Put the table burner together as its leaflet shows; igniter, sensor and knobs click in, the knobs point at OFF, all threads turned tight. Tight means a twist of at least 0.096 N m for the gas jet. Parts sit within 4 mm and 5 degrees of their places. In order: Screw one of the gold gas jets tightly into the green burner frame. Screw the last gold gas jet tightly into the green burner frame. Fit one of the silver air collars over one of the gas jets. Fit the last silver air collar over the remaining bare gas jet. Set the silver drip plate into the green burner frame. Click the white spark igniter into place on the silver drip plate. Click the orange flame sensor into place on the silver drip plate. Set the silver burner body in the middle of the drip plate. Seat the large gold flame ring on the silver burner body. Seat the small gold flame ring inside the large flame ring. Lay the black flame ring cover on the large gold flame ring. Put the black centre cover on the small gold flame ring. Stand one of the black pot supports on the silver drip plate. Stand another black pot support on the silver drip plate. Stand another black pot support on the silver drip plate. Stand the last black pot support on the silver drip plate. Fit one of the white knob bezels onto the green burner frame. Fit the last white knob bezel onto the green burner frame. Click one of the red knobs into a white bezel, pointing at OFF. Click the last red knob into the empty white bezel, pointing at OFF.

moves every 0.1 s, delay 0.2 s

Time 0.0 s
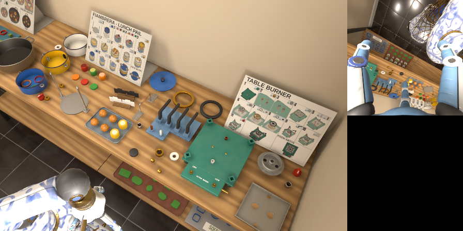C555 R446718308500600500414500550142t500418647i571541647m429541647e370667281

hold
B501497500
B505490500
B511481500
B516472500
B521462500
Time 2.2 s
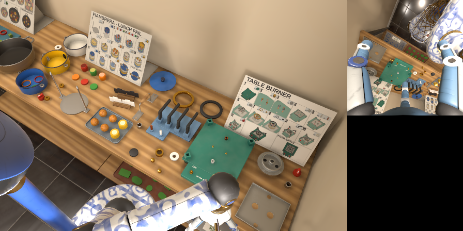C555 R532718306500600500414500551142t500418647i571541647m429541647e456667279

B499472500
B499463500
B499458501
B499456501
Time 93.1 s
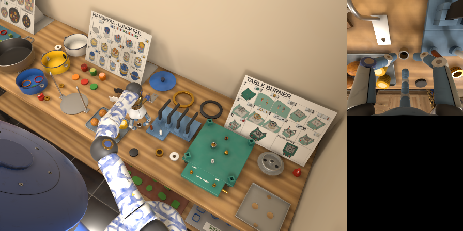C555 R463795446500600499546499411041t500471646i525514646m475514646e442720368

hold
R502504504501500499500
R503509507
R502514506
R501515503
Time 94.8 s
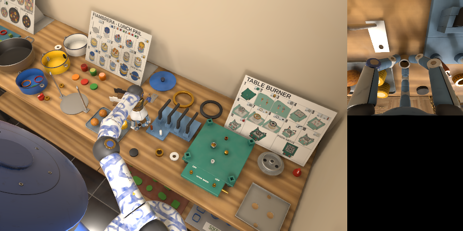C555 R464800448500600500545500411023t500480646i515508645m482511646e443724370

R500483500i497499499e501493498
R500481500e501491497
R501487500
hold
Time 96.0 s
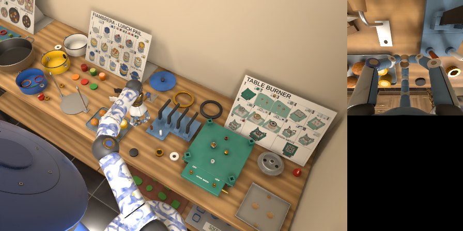C555 R464790448500600500545500411023t500480646i515509645m482510646e443720369

R533475486m505494497e503482494
R545481481e505482495
R552486478e508483496
R555488478500499500500t500505498i496498498m508494496e511484498
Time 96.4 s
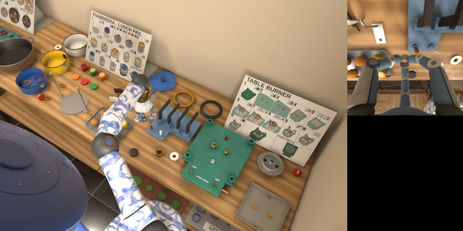C555 R474779444500600500545500411023t500480646i515509645m482510646e445712367

R555491478t500506497i495497497m509494495e514486500
R555493477t500507497e517487502
R555494477i495497498e519489504
R555494477e521491505
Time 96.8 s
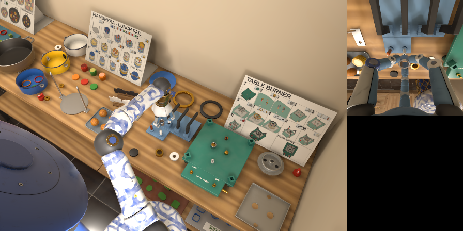C555 R496774434500600501546501411022t500480645i515508645m482509646e449705366

R555496478e523493506
R555498478t500504498i498499499m505495497e526494507
R556498477e528495507
R556499477e530497508
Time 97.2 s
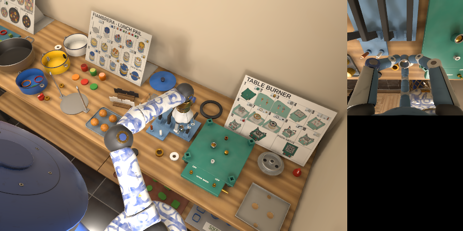C555 R519773424500600500546500411022t500480645i515508645m483510645e458701368

R555501477e532499508
R555502477e534500507
R554504477501500500500e536502507
R554506478
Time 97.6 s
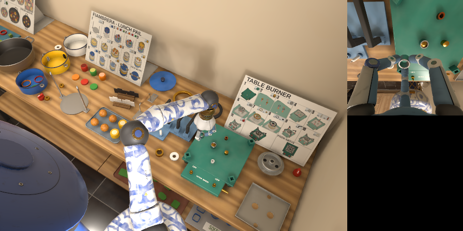C555 R542773414500600500546500411023t500480645i516508645m482510645e471700371

R552511479
R546515481
R530518488t500506498i496498498m507494496
R514518494t500507498i495497498m508493496
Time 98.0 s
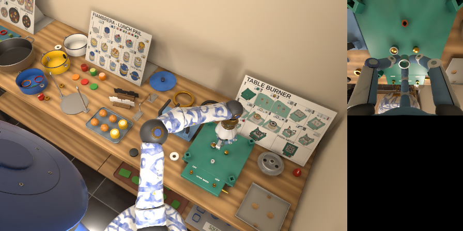C555 R564776405499600500546501411023t500480645i516508645m482510645e487701373

R504513498
R501507500t500506498i497498499m507494497
R500503500t500504498i499499499m505495497
hold
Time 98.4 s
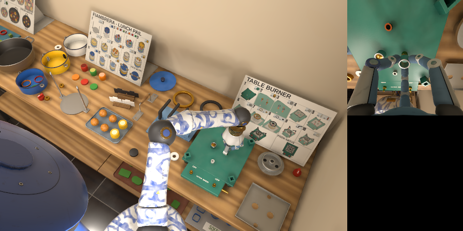C555 R570783402499600500546500411022t500480646i515508645m482509645e494704375

Rm506495497
Rt500505498
hold
hold
R499504499e496505502
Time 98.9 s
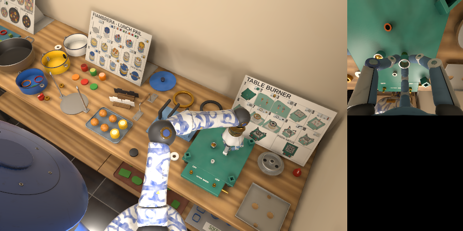C555 R570783402500600500546500411023t500480646i516508645m482509645e494704375

R498508499500500499500
R498511499
R499512500
R500512499
R500510500
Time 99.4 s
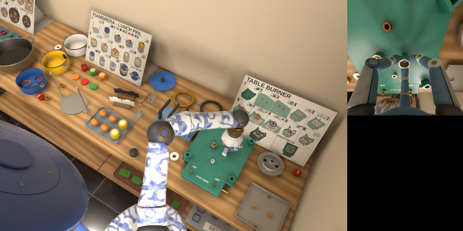C555 R569786402501600500546500411023t500480646i516508645m482509645e492706376

R500505500
hold
hold
Rt500504499i498499500m504496498
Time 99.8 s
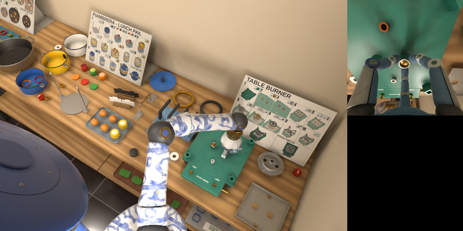C555 R569790402501600500546500411023t500480646i516508645m482509645e493708377

R500500500t500501500i499500500m501499500
Rt500499500i501500500m499500500
Rt500499500i501501500m499501500
Rt500498500i502501500m499501500
Rt500498500i502501500m498501500
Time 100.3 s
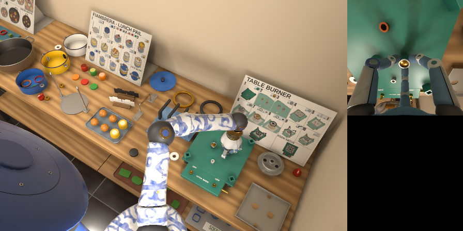C555 R569790402501600500546500411025t500479646i516509646m482510646e493708377

hold
Ri503502500
Rt500498500m499501500
Ri503503501m499501501
Rm498501501
hold
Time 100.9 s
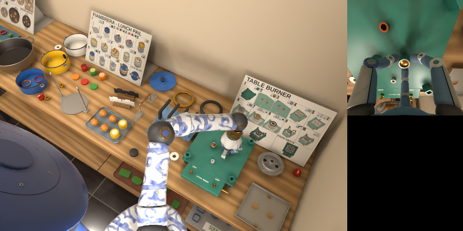C555 R569790402501600500546500411031t500476646i520511645m479511646e493708377

Ri501501500m499501500
R500499500
R500492500
R500485499
R500482499
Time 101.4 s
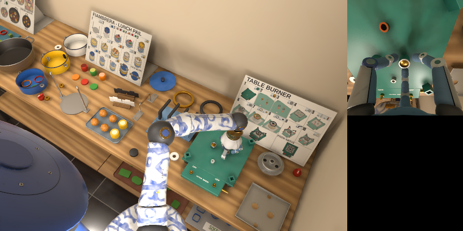C555 R569790402501600500546500411035t500475646i522513646m478513647e493708377

R500483500
R500490500
R500496500
hold
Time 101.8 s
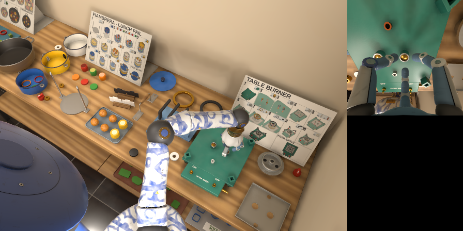C555 R569783402501600500546500411036t500475646i522513646m477513647e492705375

hold
Rt500499501i501500501
Rt500487504i512506504m489506503
Rt500457503i536521503m464521503
Rt500435492i557533492m443533493
Rt500435480i558534481m442534482
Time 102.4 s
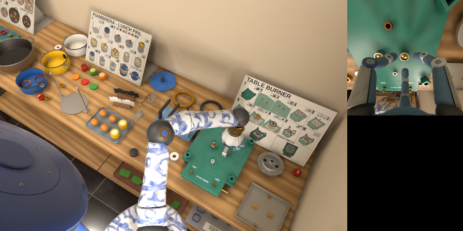C555 R569783402501600500546500411049t500467649i528516649m472516648e492704375

Rt500457479i542524478m458524478
Rt500478485i522513484
Rt500494495
Rt500497496
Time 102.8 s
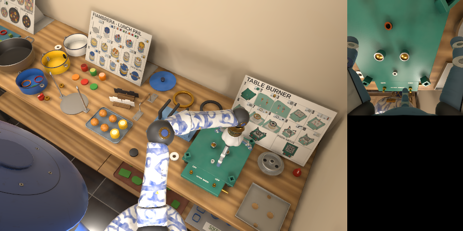C555 R569783402501600500546500411142t500398634i590552634m410552634e492704375

Rt500499498
R501498498t500500499i499499501m501500501
R505489491500501500500m501500501
R511482481500503500500t500503502i497498503m503498502
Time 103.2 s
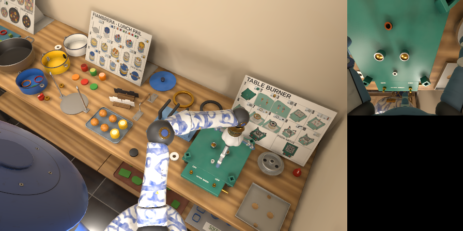C555 R569783402501600500546500411142t500392628i595555629m405555629e492704375

R518483468500505500500t500501501i498499502m501499501e510490494
R523490458499506501500t500504503i494497505m505497504e514493494
R526496454499507501500t500505504i496498502m503498502e518495494
R527500453500507500500t500505504i494496503m507496504e520496494
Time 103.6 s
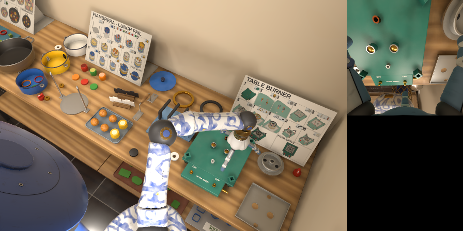C555 R574777392501600501541500409142t500394629i592553631m407553631e494701373

R526503453500506500500t500504504i498498501m503498501e522497494
R526506452499506500500t500506506i496498503m505497504e525499494
R526509453499507500500t500504504i496498504m504498504e527502494
R526512453500507500500t500506504i493496506m505497504e529504493
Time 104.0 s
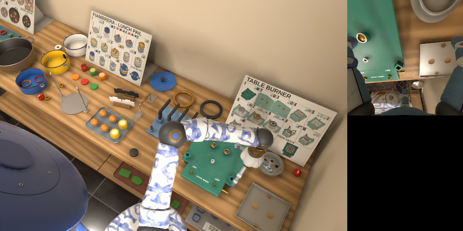C555 R585777372500600500533500406142t500399634i587550635m413550635e503699370

R526515453500506500500t500507504m506497504
R525519454499506499500t500506504i494496504m506497504
R523524460499506499500t500504503i494497504
R518528469500505500500t500503502m503498503
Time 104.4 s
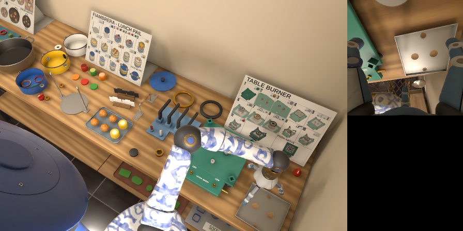C555 R595783352499600500524500403142t500407640i581546640m419547639e515700367

R510526482t500504502m503498503
R503521494500501499500t500502500i498498501m503498501e507512503
R500512500t500505502i493495503m508495503
R500506500t500498499i500499500m502499501
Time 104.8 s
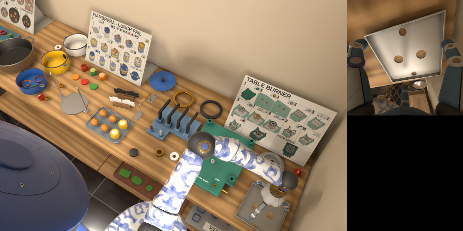C555 R602794341499600500518500402142t500412643i576544643m423545643e527705364

R500502500t500501501i497498502m504498503
R500501500t500499501i503502499m497502500
Rt500501501i502502499m498501499
hold
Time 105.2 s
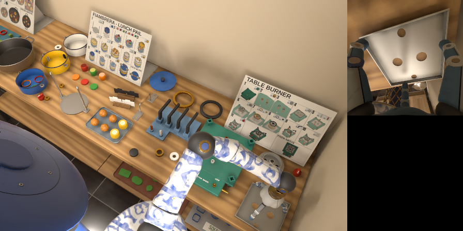C555 R602796341500600500518500402142t500412643i573541645m427542645e527707365

hold
hold
R499501500
R498506500
R497511500
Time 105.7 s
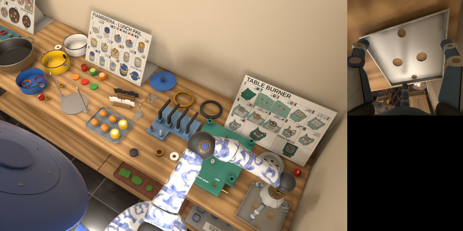C555 R602796341500600500518500402142t500413644i575543644m425543644e527707365

R498514499
R499513499t500498499i502501499m498501499
R499510500t500496498i503502498m497502498
R500506500t500498499i502501499m498501499
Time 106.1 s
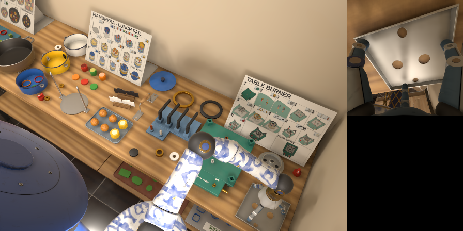C555 R601801341500600500518500402142t500413644i575543644m425543644e527708366

R500503500t500495496i506503496m495503496
R500503500t500499499i503501498m498501498
R500504500t500494496i508504494m493504495
R500503500t500499499i503502497m496502497
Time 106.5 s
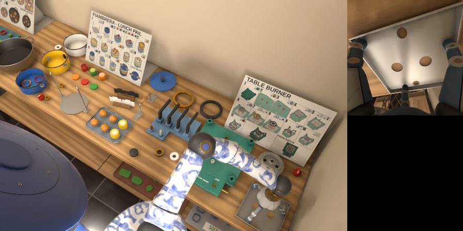C555 R600803341500600499518499402142t500409641i579546641m422545641e528709366

R500503500t500493495i508505493m492505493
Rt500497498i506503496m495503496
Rt500490493i511506491m489506491
R501500499t500483486i518510485m482510486
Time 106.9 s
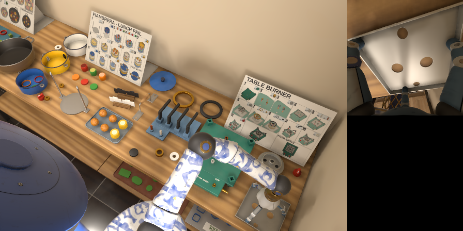C555 R600804341500600499518499402142t500406639i581547638m419547638e528710366

R501493499t500479482i522512481m478513481
R501486500t500476479i524514478m476514478
R500481500t500474478i526516474m474516474e497493498
R500482500t500472476i529518468m471518468
R500488500t500470474i531520463m469520463
